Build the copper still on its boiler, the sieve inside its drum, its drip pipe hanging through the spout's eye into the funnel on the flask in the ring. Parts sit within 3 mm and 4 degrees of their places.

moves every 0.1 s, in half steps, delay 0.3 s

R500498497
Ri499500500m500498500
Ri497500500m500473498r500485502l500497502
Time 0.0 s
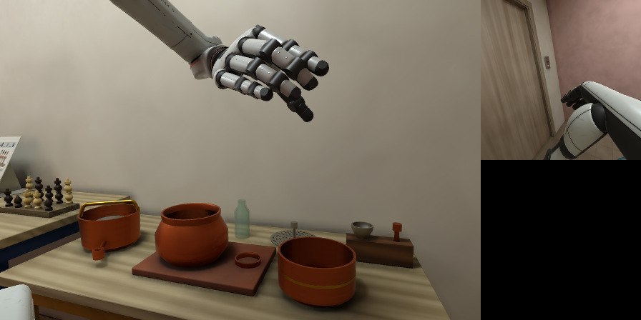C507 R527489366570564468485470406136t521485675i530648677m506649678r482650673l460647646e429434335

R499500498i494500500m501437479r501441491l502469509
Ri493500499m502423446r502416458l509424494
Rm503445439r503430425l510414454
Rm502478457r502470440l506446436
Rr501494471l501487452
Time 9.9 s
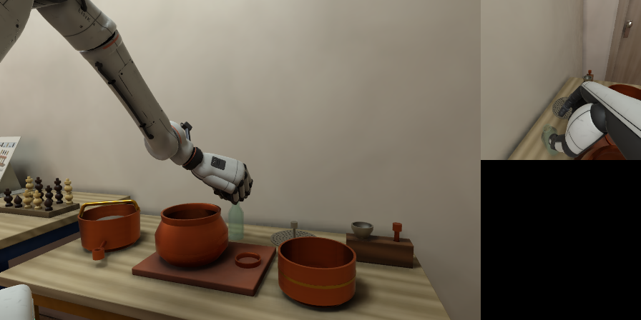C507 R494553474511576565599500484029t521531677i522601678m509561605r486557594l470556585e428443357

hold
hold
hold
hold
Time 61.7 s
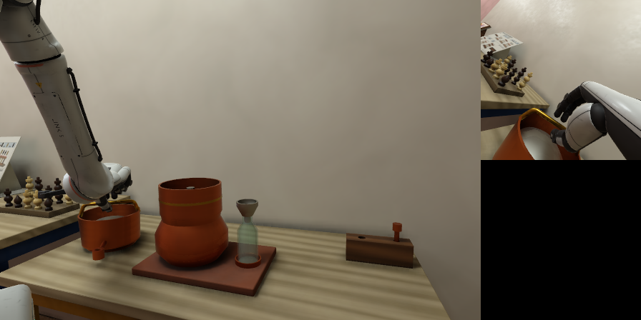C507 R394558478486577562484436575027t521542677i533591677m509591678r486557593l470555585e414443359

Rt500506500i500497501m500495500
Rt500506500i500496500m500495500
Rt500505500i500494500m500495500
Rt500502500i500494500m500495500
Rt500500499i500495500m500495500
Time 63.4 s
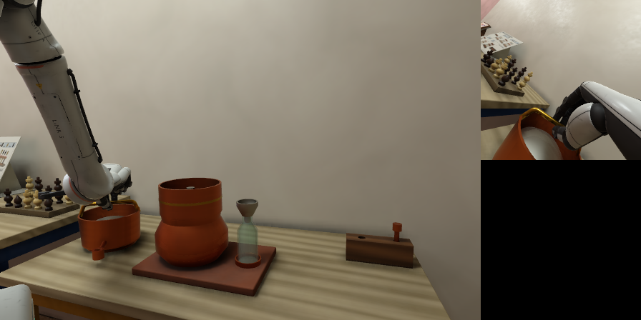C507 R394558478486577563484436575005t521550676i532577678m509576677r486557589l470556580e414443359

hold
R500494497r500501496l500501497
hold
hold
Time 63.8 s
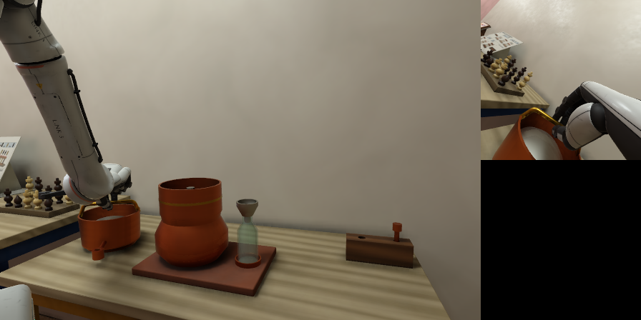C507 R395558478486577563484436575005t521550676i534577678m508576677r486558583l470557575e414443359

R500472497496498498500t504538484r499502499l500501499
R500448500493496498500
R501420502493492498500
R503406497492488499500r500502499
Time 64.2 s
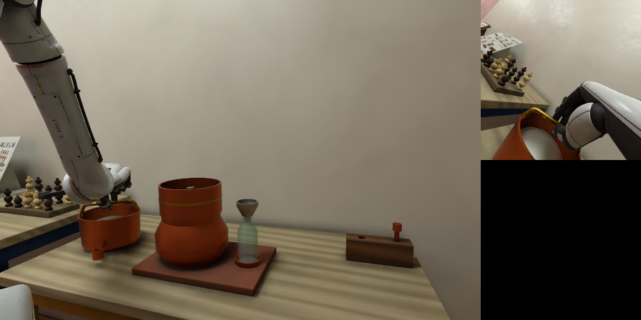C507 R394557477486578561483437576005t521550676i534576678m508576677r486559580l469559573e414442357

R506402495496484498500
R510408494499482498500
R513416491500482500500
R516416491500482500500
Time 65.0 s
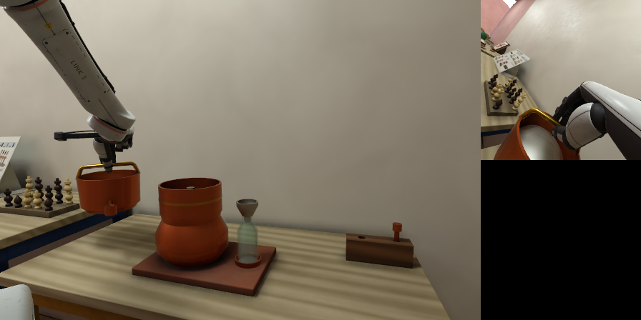C507 R398523476475581553465441573005t521549676i534576678m508576677r486561579l469559572e417433335

R569420467500470500500
R578432462498468501500
R586448458498468501500
R590460457498470501500
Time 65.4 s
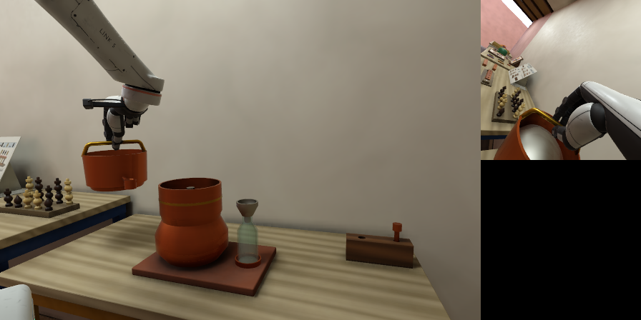C507 R408505471465581548451441564005t521549676i534575678m508576677r486561579l469559572e421432333

R593472458498470501500
R594480456498470501500
R596486455498470501500
R597488454498472501500
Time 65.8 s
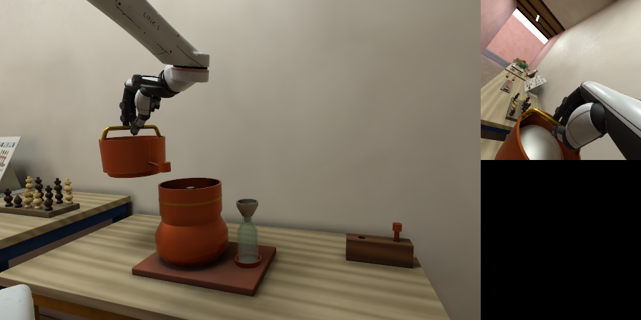C507 R424497463456581539439441553005t521549676i534575678m508576677r486561579l469559572e427434337

R597490454498472501500
R597492454498474501500
R593498455498478501500t505540483m499484491
R582502461498482501500
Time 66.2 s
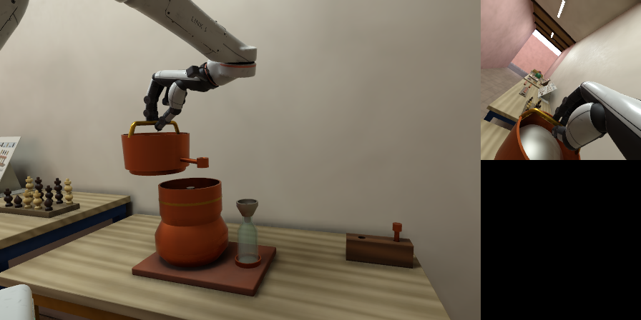C507 R447494452448581528428441537005t521549676i534575678m508576677r486561579l469559572e443442347

R559510471498486501500
R535516483498490501500
R513510491
hold
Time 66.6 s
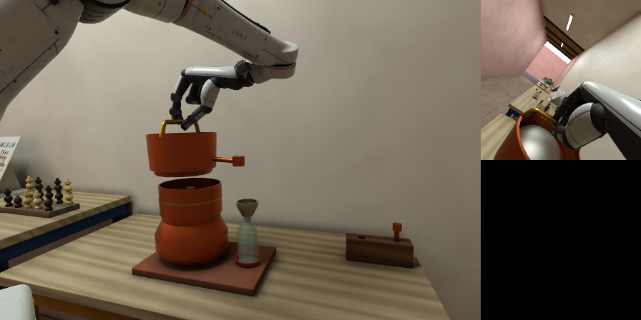C507 R463495444446581521424442529005t521549676i534575678m508576677r486561579l469559572e453450352

hold
R499496498500498500500
hold
hold
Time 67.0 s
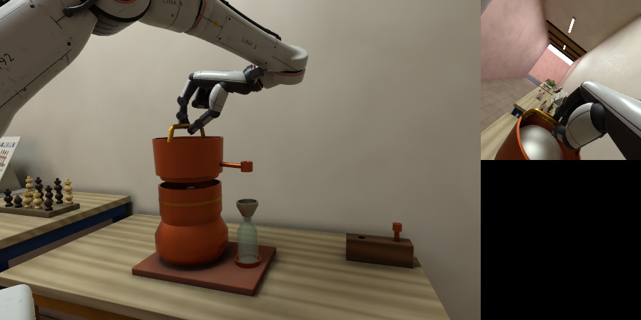C507 R466497442444581519423441527005t521549676i534575678m508576677r486561579l469559572e456453354

hold
hold
hold
R499494496
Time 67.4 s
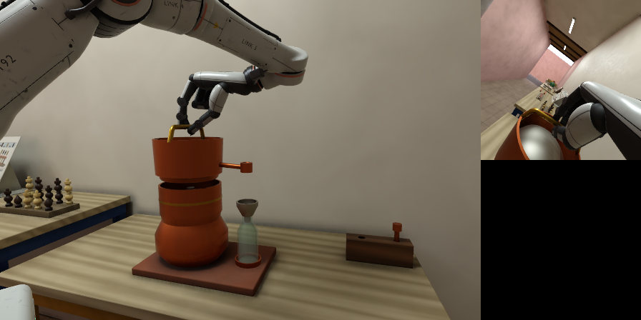C507 R466498442444581518423441526005t521549676i534575678m508576677r486561579l469559572e457454354

hold
hold
hold
R500504500502502499500
R501512502
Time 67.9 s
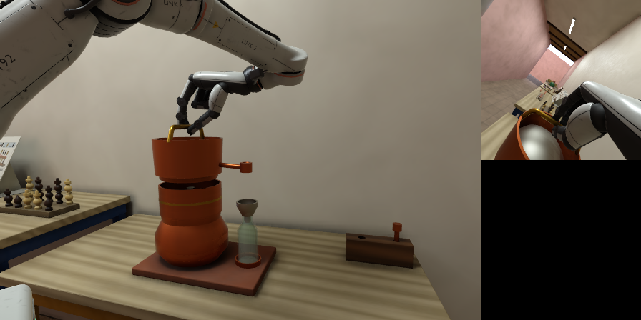C507 R466498442444581518423441526005t521549676i534575678m508576677r486561579l469559572e457454354

R501514502500502500500
R503514500
R502512499
R499512498
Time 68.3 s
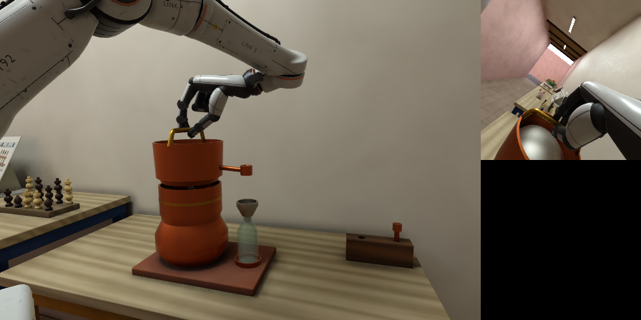C507 R466500443445581519423442527005t521549676i534575678m508576677r486561579l469559572e457454354

R497510497
R497508497
R500502497
hold
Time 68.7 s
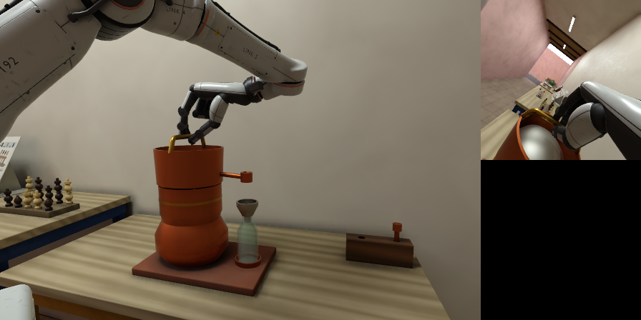C507 R466505444445581519424442527005t521549676i534575678m508576677r486561579l469559572e457455355

hold
R500494497
hold
hold
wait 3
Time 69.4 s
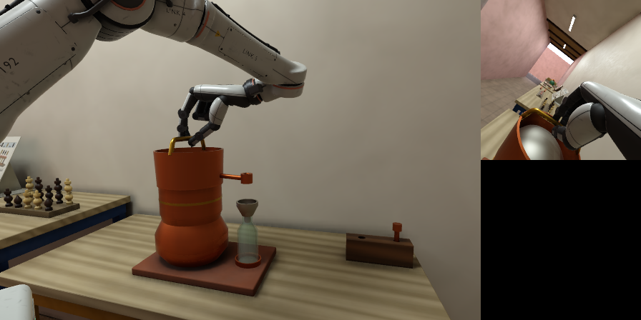C507 R466505444445581519423442527006t521549676i534576678m509576677r486561579l469559572e457455355

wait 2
R500498497t503529490i497487495m500489495
Rt501509498i499496499m500497499
Rt500499500i500501500m500501500
Rt500499500i500501500
Rt500499499i500502499m500501499
Rt500498499i500502499m500502499
Rt500495500i500508500m500508500r500499502l500499502
Rt500490500i500514500m500515500r500496505l501498505
Rt500488501i500517501m500517501r500495507l502496506
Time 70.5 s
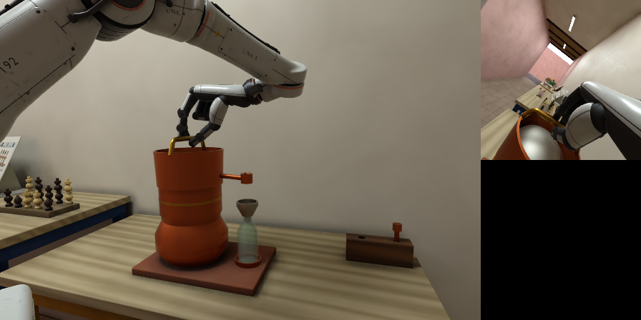C507 R466505444445581519423442527010t521547676i534578678m508578678r486561579l469559572e457455355

Rt500493500r500498508l501498507
Rt500498500r500500506
Ri500501500r500501505l500501504
R500494497r500500503l501500503
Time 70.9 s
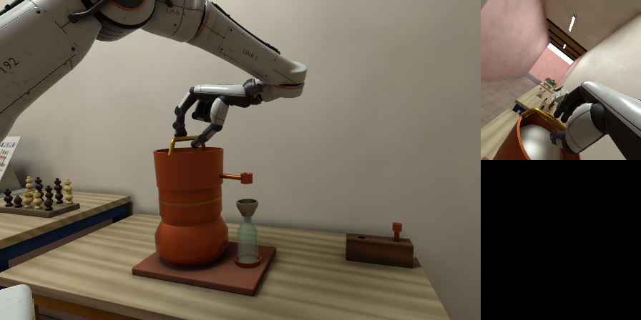C507 R466505444445581519423442527038t521536676i534594678m508595678r486557586l470556578e457455355

R506480492m501500500r500500503
R512464490502502499500l500499502
R513450491502506496500l500500501
R511452491502506493500
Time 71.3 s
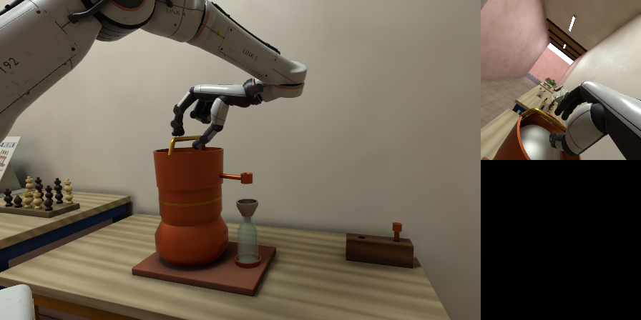C507 R466505444445581519423442527041t521535676i534597678m508598678r486557592l470556583e457455355

R505470493
hold
hold
hold
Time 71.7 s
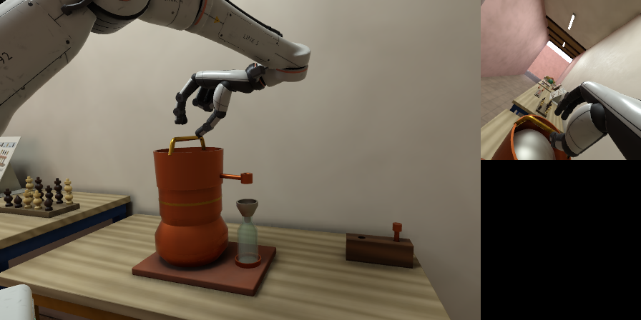C507 R469496443448583521423444529041t521535676i534597678m509597678r486557593l470556584e456452353

Ri499501500
Rt500494502i499509502m499493496
Rt500478503i496526503m498475478
Rt500461501i493536501m499464450
Rt501459497i493538496m500474439
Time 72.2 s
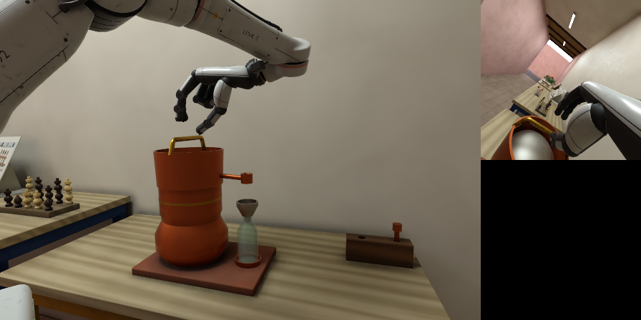C507 R469495443448583522422444529041t521535676i533598678m509597678r486557593l470556584e456452352

Rt501471496i492526495m502490459
Rm501501479
Rt500495499m500501492
hold
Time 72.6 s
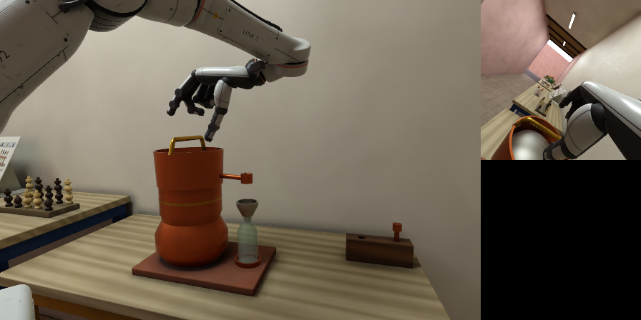C507 R469495443448583522422444529078t521499678i527635680m508561627r486557593l470556584e456452352

R503496497t499507501i499497501
R515494495500502497500t500511501i500492501
R533496493500506494500t500512501i500488502
R556510489502510490500t500512500i500489500
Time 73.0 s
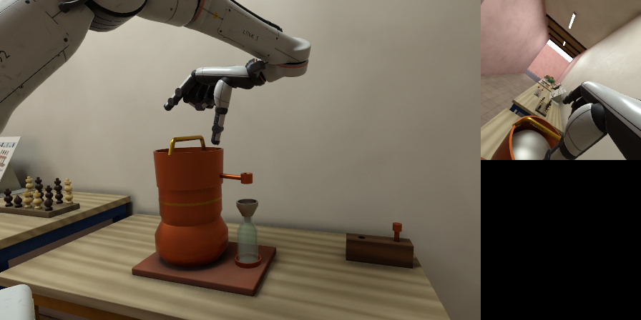C507 R469495443448583522422444529099t522484675i522648676m508561606r486557593l470556584e456452352

R578528486504514486500t500512500i500488500
R588538486504518483500t500512500i500489500
R590542486506520479500t500512500i500488500
R592544484506520476500t500512500i500488500
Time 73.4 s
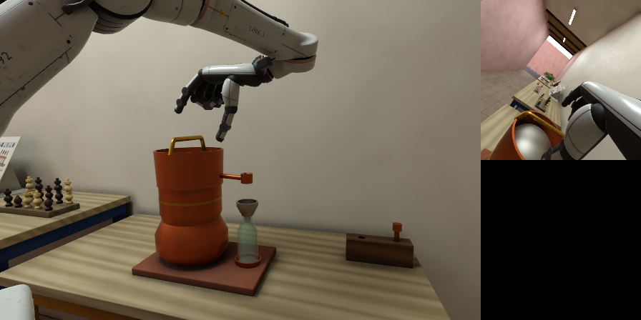C507 R477496442453585524421447532078t522499677i522635678m508561606r486557593l470556584e459454352

R589546484506522476500t500510500i500489500
R588548486506524474500t500510500i500488500
R588548486505524472500t500509500i500488500
R588548486507526471500t500509500i500488500
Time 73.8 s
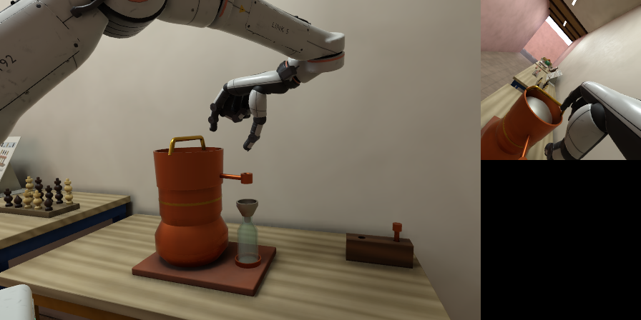C507 R497506440468589532420456541055t521514677i522620678m508561606r486557593l470556584e464456349

R589550487507526471500t500509500i500495500
R586548487505526469500t500502500i500495500
R587550488505526469500t500503500
R587548488507526468500t500501500
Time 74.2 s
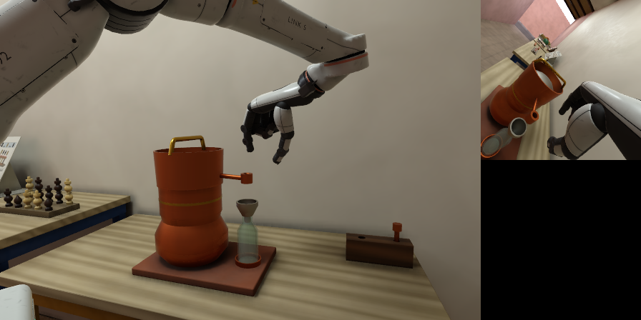C507 R518517438490592539422469554036t521526677i522605678m508561605r486557593l470556584e466455344

R587550488508526469500t500505499i500495499m500501497r500500497l501500498
R586550490507526471500t500501500i499499500m500501500r500500501l501500500
R587552488505526472500t500504499i499496499m500500499r500500499l500500499
R586550490505526472500t500501500i499501500m500500502r500500502l500500501
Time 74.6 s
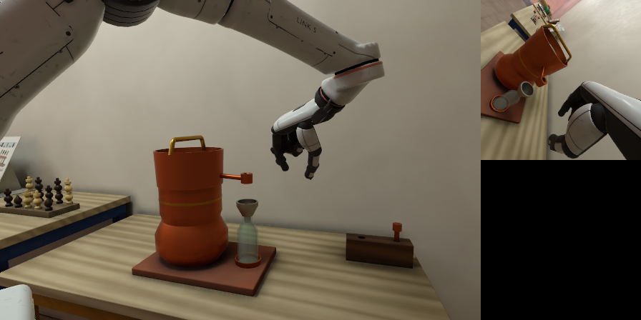C507 R541530435520589542429483569029t521531677i522601678m508561605r486557593l470556584e468454340

R589552490505524472500t500503500i500497500m500500501r499500500
R587554491505522472500t500499501i500501501m500500502r500500501
R590554491505522475500
R587552491505520478500i500501500
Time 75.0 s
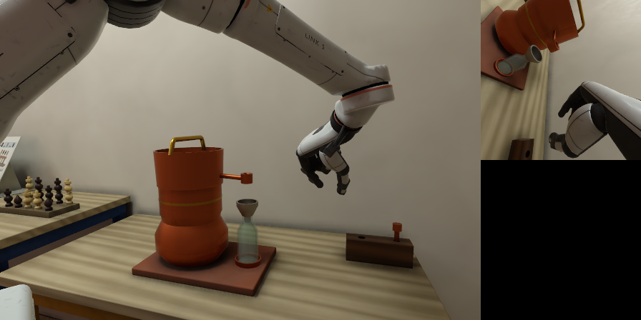C507 R559540434540582540440491579025t521534676i522598678m509561604r486557593l470556584e470456339

R583548492504516480500m500501500
R566538494503512485500
R546526495502510490500
R521510497
